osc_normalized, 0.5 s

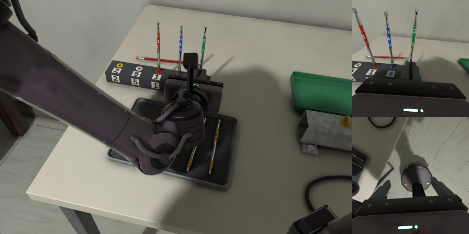R 368 71 185, 0 0 -100, 0 -100 0, 110. L 515 529 53, 59 77 -25, 80 -60 0, 6. Camera 248 114 441, 30 60 -74, 91 -42 3

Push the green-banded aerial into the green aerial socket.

[-0.002, -0.001, 0.001, 0.000, 0.000, 0.000, -1.00, -0.004, -0.004, -0.043, 0.000, 0.000, 0.000, 1.00]
